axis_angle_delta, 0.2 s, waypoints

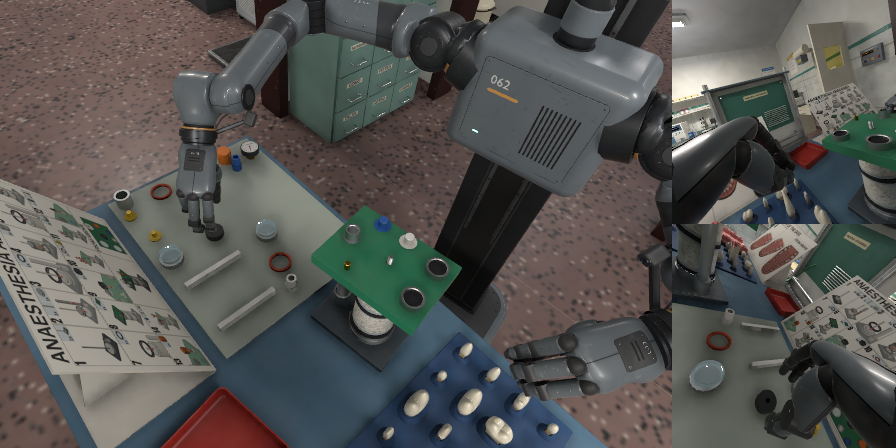R 549 -391 80, 0 1 -100, 82 57 0, 56, tips 17 10 123, 27 83 124, 6 83 125, -13 40 66. L 529 177 235, 23 -53 -82, -84 32 -44, 0, tips 16 -38 123, 24 -49 124, 6 -50 124, -13 -51 121. Base. Camera 849 101 723, -53 -35 -77, -62 78 7

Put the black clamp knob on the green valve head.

right position: 0.0 0.0 -0.5; gripper: 5.7; thumb: 0.0 0.0 0.0; index: 0.0 0.0 0.0; middle: 0.0 0.0 0.0; ring: 0.0 0.0 0.0
left thumb: 0.0 -0.3 -0.1; index: 0.0 -0.2 0.0; middle: 0.0 0.0 -0.1; ring: -0.1 -0.1 0.0
base: 0.0 0.0 0.0
